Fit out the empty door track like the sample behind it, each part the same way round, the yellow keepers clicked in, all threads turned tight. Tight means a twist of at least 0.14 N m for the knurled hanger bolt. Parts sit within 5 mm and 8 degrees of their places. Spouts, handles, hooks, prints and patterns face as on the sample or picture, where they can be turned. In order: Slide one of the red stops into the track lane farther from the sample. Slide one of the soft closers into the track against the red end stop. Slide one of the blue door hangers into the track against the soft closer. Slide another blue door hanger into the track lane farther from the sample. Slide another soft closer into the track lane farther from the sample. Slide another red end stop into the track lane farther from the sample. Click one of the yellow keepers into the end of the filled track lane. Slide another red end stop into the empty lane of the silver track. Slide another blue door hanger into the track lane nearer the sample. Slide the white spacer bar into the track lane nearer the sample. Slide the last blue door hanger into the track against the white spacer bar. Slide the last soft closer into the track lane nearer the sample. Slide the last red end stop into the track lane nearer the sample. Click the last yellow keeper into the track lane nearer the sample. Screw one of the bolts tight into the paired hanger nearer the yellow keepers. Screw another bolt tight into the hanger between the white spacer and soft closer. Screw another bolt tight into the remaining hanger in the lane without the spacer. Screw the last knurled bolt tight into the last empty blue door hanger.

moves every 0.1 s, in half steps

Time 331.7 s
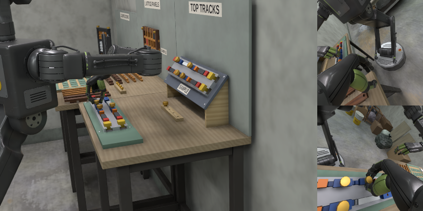C517 R428614669501600500405501531016t515533624i524564625m507563625r490540563l479539556e488565601 L360615725499600499479501598030t515476624i524431625m506430625r490460566l479461560e298561711

R501498496502592500500t503526490r500500497l500500498
R500498498502584500500t503524491i498488496m499489495r500500497l500500498
R500498498500576500500t502519493i499491497m500491496r500500497l500500498
R500498498500576500500t502516495i499492498m500493497l500501498
R500498498500576500500t502514496i499493499r500501497l500501498
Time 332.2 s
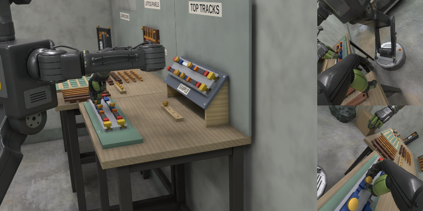C517 R428615669501600500448501585017t515532624i524563625m506563625r490540559l479540553e492559592 L360615725499600499479501598030t515476624i524431625m506430625r490460566l479461560e298561711

R500498498500578500500t502513496m500493498l500501498
R500498498500586500500i499494498m500494498
R500498498502596500500t501510497i499496498m500496498r499501499l500501499
R500498500502602500500t501509498m500496499
R500498500500606500500r499502499
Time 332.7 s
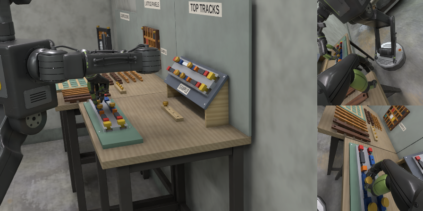C517 R428615669500600500529500596018t514531624i524564625m506564625r490542556l478542551e487563604 L360615725499600499479501598030t515476624i524431625m506430625r490460566l479461560e298561712

R500498500500598500500t502516495i499493498m500493497r500501500e448504593
R500498498500586500500t503519494i499492498m500491497r500501500e450468581
R502498498500556498500t503518494e464458554
R501498496498524498500
R501498496t503515495i498493498m500492497
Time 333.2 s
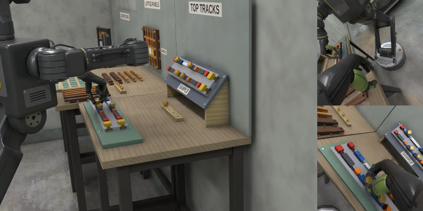C517 R428614669500600500580500560017t514532624i524563625m506564625r490543556l478542551e477559621 L360615725499600499479501598030t515476624i524431625m506430625r490460566l479461560e298560712

R501498496500500500500t502513496i498494498m500494497
Rt502511497i499494499
Rt502511497i499495499
Rt502510497m500495498
R500498498500478500500t501505499i499498499m500498499e512478486 Le502500502
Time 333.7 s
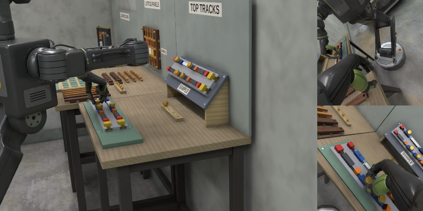C517 R428614669500600500580500560018t515531624i524564625m506563625r490543556l478542551e477559621 L360615725499600499479501598030t515476624i524431625m506430625r490460566l479461560e298560712

R500498498500446500500t500499500i500501500m500501500
R501498496500420500500t499498500i500503500m500503500e547476430
R501500496500402502500t499496500i500504500m500505500
R499500496500398500500i500504500m500504500
R499498496500402500500t500496500
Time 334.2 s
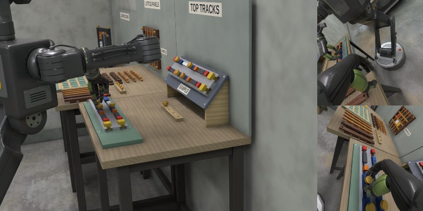C517 R428615669501600499509501600027t515527624i524569625m506568625r490543556l478542551e488554603 L361615725499600499479501598030t515476624i524431625m506430625r490460566l479461560e298560712

R499498496500408502500i500501500r500498504l500499501e522484436
R500498498500420502500r500499504l501498505
R500496498500428502500r500497504l500499504
R500496498500432502500r500499505l500499502
R502498498502434502500r500499505l500500502
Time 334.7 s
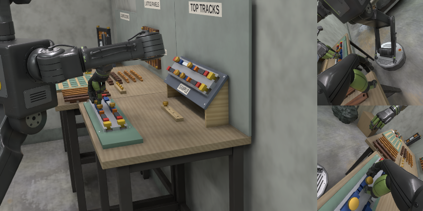C517 R428615669501600499440501580029t515525624i524569625m506569625r490540563l478540555e491550593 L360615725499600499479501598030t515476624i524431625m506430625r490460566l479461560e298560712

R502498498502432502500r500501503e499530508
R502498498502430500500t500505500i500495500m500496500r500500503l501499504e499562516
R501500496500418500500e491574532
R501500496500408500500t500505500i500495500m500496500r500500501
R500498498500410502500t500503499i500499500m500499500
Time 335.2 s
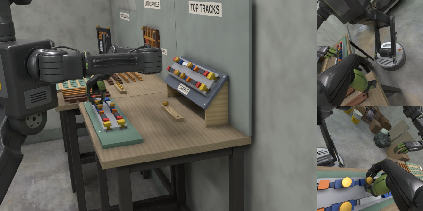C517 R428615669500600500401500517021t515529625i524564625m506565625r490540566l479539559e489563600 L360615725499600499479501598030t515476624i524431625m506430625r490460566l479461560e298560712

R498498498500424500500t501515495i499494498m500494497r500500498l500501499
R498498498500472500500t503527490i498488496m500488495r500500497l501500497
R499498496500528500500t503532486i498484494m500485493r500500497l501500497
R499498496502560500500r500500497l501500497e521486454
R499498496502572500500m499484493r500500497
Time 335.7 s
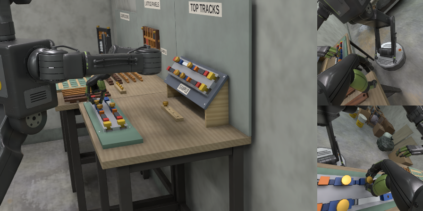C517 R428615669500600500401500517016t515533623i524562625m506564624r490540563l479539556e488564602 L360615725499600499479501598030t515476624i524431625m506430625r490460566l479461560e298560711

R499498496500570500500r500500497l500500498
R500498498500562500500r500500497l500500498
R500498500500564500500l500501498
R500498500500572500500r500501497l500501498
R500498500500574500500e504498485 Le502498502
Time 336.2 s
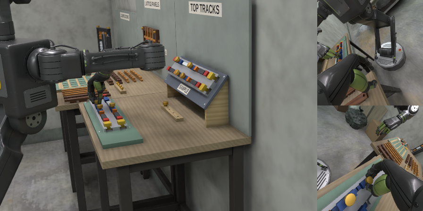C517 R428615669500600500437500578015t512533623i525561624m505565624r490540558l479540552e491559593 L360615725499600499479501598030t515476624i524431625m506430625r490460566l479461560e298560711

R502498500500576500500
R504498499500578500500t508531486r500501499l500501499
R506498501500580498500
R506498501502576498500t512531486i497489496m500482492l500501499
R508498499502570500500t513530486r499501499
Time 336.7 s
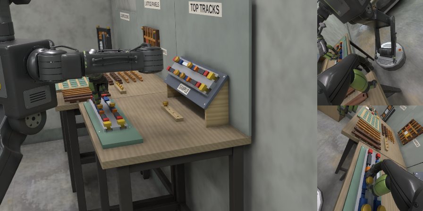C517 R427615669500600500502500600014t508533623i525559624m507566625r490541557l478541551e490562597 L360615725499600499479501598030t515476624i524431625m506430625r490460566l479461560e298560712

R510498498500550500500t515531486m499481491
R510498498500524498500
R512498498
Rt519531486m498479491r500501499
Rt517528488i497492497m498481492
R512498498498500498500t508513497i498496499m499491497
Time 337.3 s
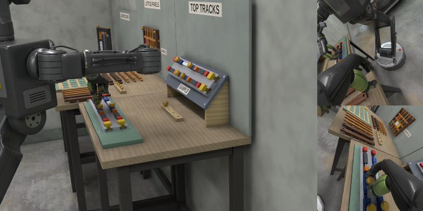C517 R427615669500600501517499599013t507534623i525558624m507567625r490543556l478542551e488564601 L360615725499600499479501598030t515476624i524431625m506430625r490460566l479461560e298560712

R512498498498496498500t500499500i500500499m500501500r500499500
R512498498500482498500t500497500i500502500m500502500
R508498497500462498500t499496500i500503500m500505500
R503500495498438500500t502493500i499506500m500506500r500499503l500499501
R501502494498420500500t505493501i499507501m500501500l501498505e512472464
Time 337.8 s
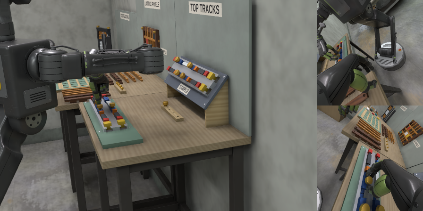C517 R428615669500600500487500599024t507528623i525564624m507571625r490541557l478541551e491562595 L361615725499600499479501598030t515476624i524431625m506430625r490460566l479461560e298560712

R499498496500416500500t506496501i499507501m499498500r500499507l500499504
R500494498500422500500t505499501i499503501l501498504
R500496500500426502500t504505501i499496500m499495500r500500506l501499505
R500498500500426502500m500495500
R500496498502424502500t501505500i500495500m500495500r500500502e492538524
